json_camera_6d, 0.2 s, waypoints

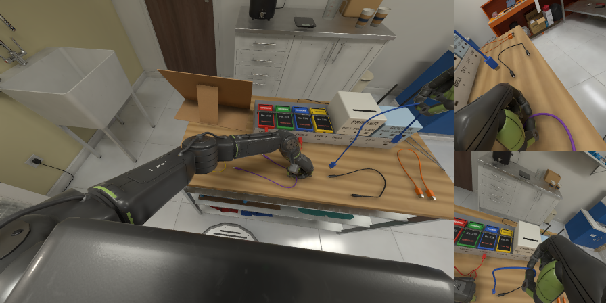R 434 -100 350, -16 47 87, 47 -74 48, 0, tips 18 36 106, 20 49 108, 7 45 63, -10 43 56, -22 42 51. L 295 113 649, -2 69 73, -100 -6 3, 0, tips 17 -35 106, 19 -55 107, 7 -44 68, -10 -41 60, -22 -40 54. Base. Head 7 57. Camera 603, 0 -55 -84
{"right": {"position": [0.434, -0.100, 0.350], "rotation": [-0.869, -0.485, 0.101, 0.469, -0.740, 0.482], "gripper": 0.000, "thumb": [0.018, 0.036, 0.106], "index": [0.020, 0.049, 0.108], "middle": [0.007, 0.045, 0.063], "ring": [-0.010, 0.043, 0.056], "little": [-0.022, 0.042, 0.051]}, "left": {"position": [0.295, 0.113, 0.649], "rotation": [-0.066, 0.725, -0.686, -0.998, -0.062, 0.031], "gripper": 0.000, "thumb": [0.017, -0.035, 0.106], "index": [0.019, -0.055, 0.107], "middle": [0.007, -0.044, 0.068], "ring": [-0.010, -0.041, 0.060], "little": [-0.022, -0.040, 0.054]}, "base": [0.000, 0.000, 0.000], "head": [0.122, 0.991]}

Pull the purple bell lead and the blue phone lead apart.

{"right": {"position": [0.433, -0.100, 0.350], "rotation": [-0.869, -0.485, 0.101, 0.469, -0.740, 0.482], "gripper": 0.000, "thumb": [0.018, 0.041, 0.104], "index": [0.021, 0.044, 0.104], "middle": [0.007, 0.045, 0.063], "ring": [-0.010, 0.043, 0.056], "little": [-0.021, 0.041, 0.052]}, "left": {"position": [0.293, 0.109, 0.642], "rotation": [-0.066, 0.724, -0.686, -0.998, -0.062, 0.031], "gripper": 0.026, "thumb": [0.016, -0.018, 0.106], "index": [0.016, -0.077, 0.106], "middle": [0.006, -0.043, 0.073], "ring": [-0.010, -0.040, 0.065], "little": [-0.021, -0.040, 0.057]}, "base": [0.000, 0.000, 0.000], "head": [0.122, 0.991]}
